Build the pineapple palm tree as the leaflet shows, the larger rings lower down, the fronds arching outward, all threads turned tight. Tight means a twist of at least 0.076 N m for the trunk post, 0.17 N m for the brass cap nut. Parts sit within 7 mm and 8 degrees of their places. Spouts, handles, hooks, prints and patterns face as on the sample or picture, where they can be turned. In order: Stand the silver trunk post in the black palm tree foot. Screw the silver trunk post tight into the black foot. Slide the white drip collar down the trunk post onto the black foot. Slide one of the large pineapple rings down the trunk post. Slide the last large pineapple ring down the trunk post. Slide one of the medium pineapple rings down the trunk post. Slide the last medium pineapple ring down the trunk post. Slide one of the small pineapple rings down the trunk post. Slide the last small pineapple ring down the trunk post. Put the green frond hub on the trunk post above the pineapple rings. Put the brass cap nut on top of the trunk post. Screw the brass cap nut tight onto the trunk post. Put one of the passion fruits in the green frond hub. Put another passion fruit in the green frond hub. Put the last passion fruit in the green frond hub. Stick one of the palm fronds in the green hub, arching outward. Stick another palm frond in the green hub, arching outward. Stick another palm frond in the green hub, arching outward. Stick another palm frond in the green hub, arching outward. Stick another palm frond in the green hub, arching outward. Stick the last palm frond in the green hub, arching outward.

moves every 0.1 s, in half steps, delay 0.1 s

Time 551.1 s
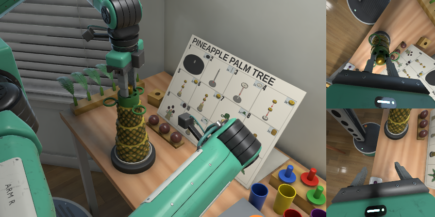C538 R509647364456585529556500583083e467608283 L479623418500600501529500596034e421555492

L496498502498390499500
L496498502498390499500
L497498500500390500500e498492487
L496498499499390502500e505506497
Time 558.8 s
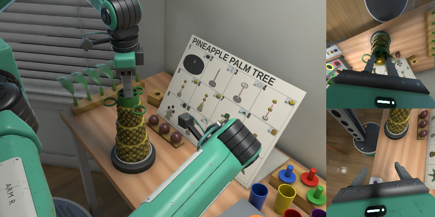C538 R509647364456585529556500583083e467608282 L479623419500600501480499598035e418549489

L497498500499388502500e502500494
L497498500497388500500e501500496
L496498502498390499500e501502498
L496498502500390500500e504508501
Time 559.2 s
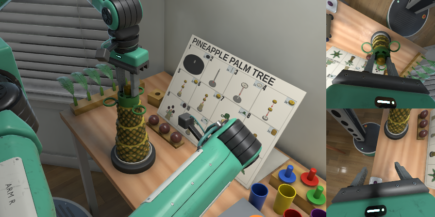C538 R509648364456585529556500583083e467607283 L479623419500600500414500551035e417546486

L497498500500390500500e506508500
L497498500500398500500e506508500
L496498499498436499500
L497498500498476499500
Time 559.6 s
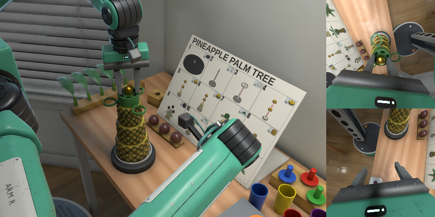C538 R509647364456585529556500583083e467608283 L479623419499600501403500477035e417547487

L497498500
L497498500500500500481
hold
hold
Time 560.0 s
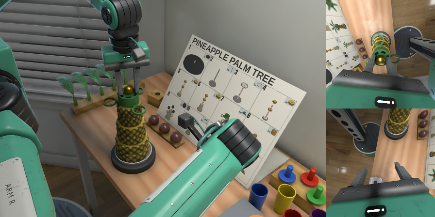C538 R509647364456585529556500583083e467608283 L479623419500600500404500472025e417547487

hold
hold
hold
L497500500501526498500
L497500500501556498500
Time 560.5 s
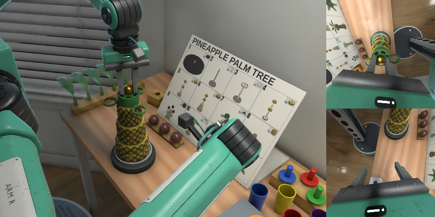C538 R509647364456585529556500583083e467608283 L479623419500600500403500475025e417547487

L497500500501582498500
L499500502500600500500
L497500500500610500500e520538517
L497500500500612500500
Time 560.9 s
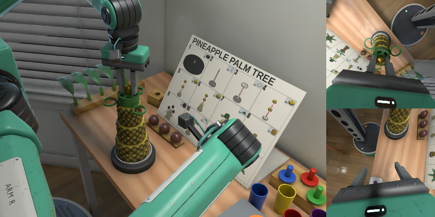C538 R509647364456585529556500583083e467608283 L479623419500600500408500539025e420554491

L497500500501610498500
L499500502501610498500e516538509
L499500502502610501500
L496500502502610501500e514534505
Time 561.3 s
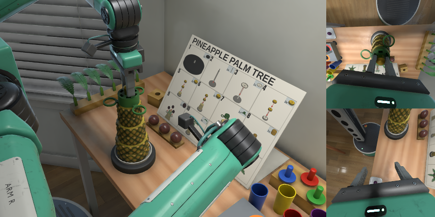C538 R509647364456585529556500583083e467607282 L479623418500600500467500594025e424561495

L496500502500610500500
L497500503501612498500
L497500503503612500500e511530499
L497500503503610500500
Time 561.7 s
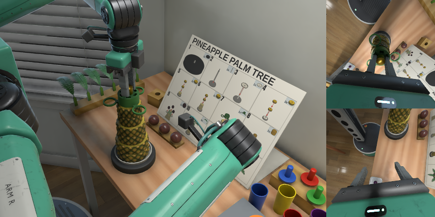C538 R509647364456585529556500583083e467607282 L478623418500600500548500588025e426569497

L497500503503610500500e510526498
L497500503503610500500
L497500503501610498500e510524498
L497500503501610498500
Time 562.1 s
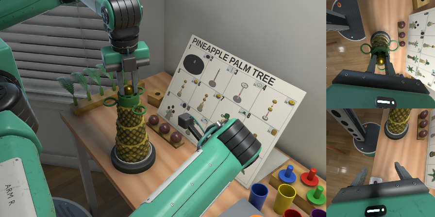C538 R509647364456585529556500583083e467608282 L478623418500600500597500523025e428575498

L499500504501612498500e508522497
L499500502501608498500
L497500500501582498500
L496498499499460502500e500496497
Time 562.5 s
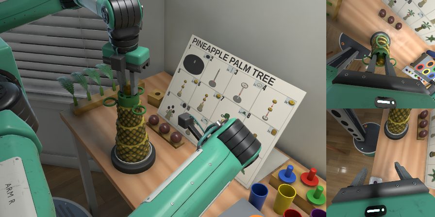C538 R509647364456585529556500583083e467607283 L479623419500600500585500448025e429579498

hold
hold
hold
L496498499500500500500
L496498499500520500500
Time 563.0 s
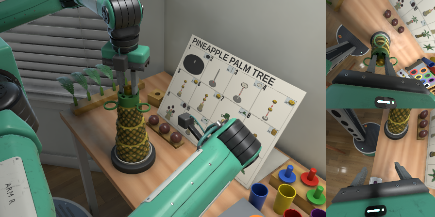C538 R509647364456585529556500583083e467607282 L479623419499600500596501470024e429579498

L496498499500556500500
L496498499500586500500e507512492
L496500499500602500500e500492494
L496500499501584498500e498482493
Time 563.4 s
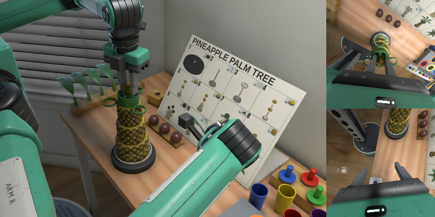C538 R509648364456585529556500583083e467607282 L479623419499600500579501438025e430581498

L494498500501544498500
L496498502
hold
hold
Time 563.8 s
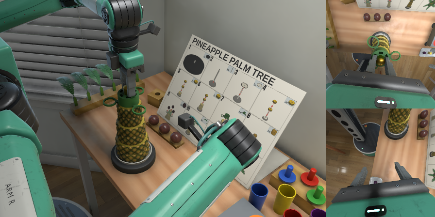C538 R509647364456585529556500583083e466607282 L479623418499600500550501413025e429578498

L496498502500532500500
L496498502500566500500
L496500502500590500500e505516497
L496500502500598500500e501504498
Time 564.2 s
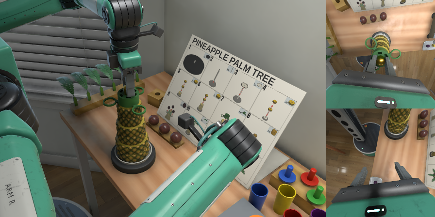C538 R509648364456585529556500583083e467607282 L479623418499600500529500404025e430580498

L496498502500566500500
L496498502500526500500
hold
hold
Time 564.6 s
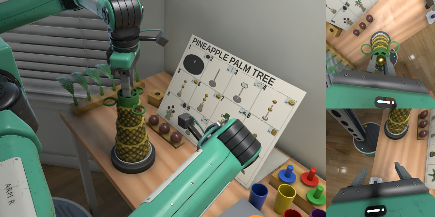C538 R509647364456585529556500583083e467607282 L478623418499600500483500402025e430580498

L497498503500500500512
hold
hold
hold
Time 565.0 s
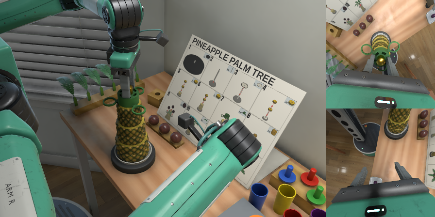C538 R509647364456585529556500583083e467607282 L478623419499600500482500402037e430581498

L496496499
L496480499e497482495
L498462499e492458488
L506456500e489450485
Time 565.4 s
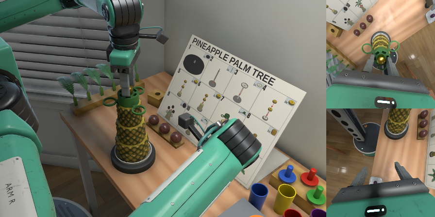C538 R509647364456585529556500583083e467607282 L478621419499600500482500402037e429579498

L517464502e495466482
L542488507
L560516513500500500515
L564544527
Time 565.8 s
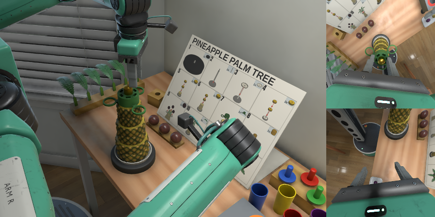C538 R509647364456585529556500583083e467607282 L485616419499600500482500402037e428572494

L556566539
L546578548e508542509
L535584552
L525584554
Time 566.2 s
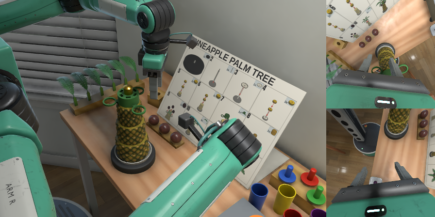C538 R509648364456585529556500583083e467607282 L498631428499600500482500402052e431580493

L515586553
L508588555e495546533
L502588558
L492582557
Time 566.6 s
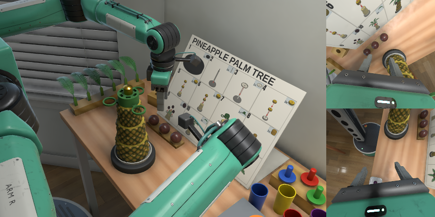C538 R509648364456585529556500583083e467608282 L501651440499600500482500402052e431591501

L482578556
L472566553
L466550545e477518544
Re503496503 L470534535e480510535
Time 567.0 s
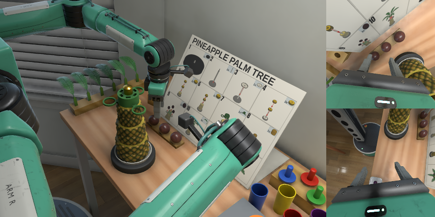C538 R509647364456585529556500583083e466608282 L498667452499600500482500402052e427601511

L475524526
L484512512
hold
hold
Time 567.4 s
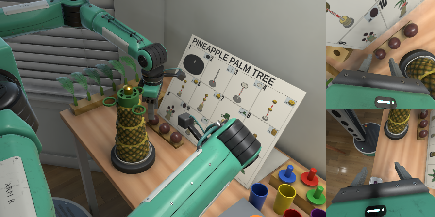C538 R509647364456585529556500583083e466607282 L493672456499600500482500402052e424603517

hold
hold
L497508503
L497522503
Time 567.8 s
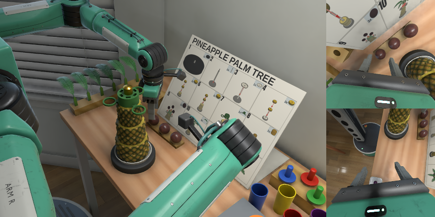C538 R509647364456585529556500583083e466607282 L494672456499600500482500402052e424603517

L499532502
L497536500
L497532500
L497522500
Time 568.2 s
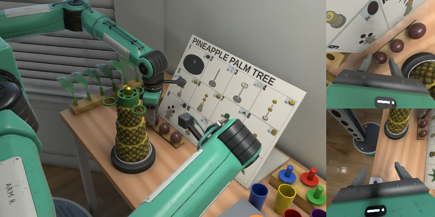C538 R509647364456585529556500583083e466607282 L494679457499600500482500402052e424607517

L497510500
L497502500
hold
L497498500501500498497
L497498500501500498496
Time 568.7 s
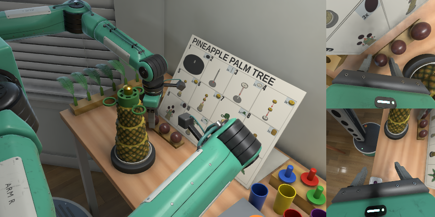C538 R509647364456585529556500583083e466607282 L494682457499600500482500402052e424609517

hold
L498498499500500500497
hold
L497498500500500500497
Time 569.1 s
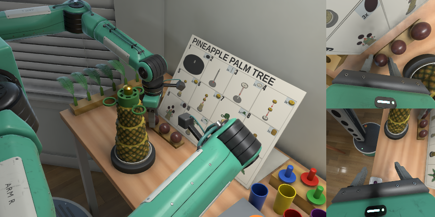C538 R509647364456585529556500583083e466607282 L494682457500600501482500402045e424609517

hold
L497498500498500499497
hold
L497498500500500500497
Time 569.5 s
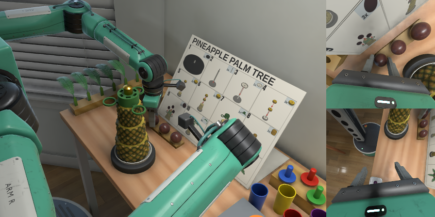C538 R509647364456585529556500583083e466607282 L494682456500600500482500402039e424609517

hold
hold
L497488500
L494472500
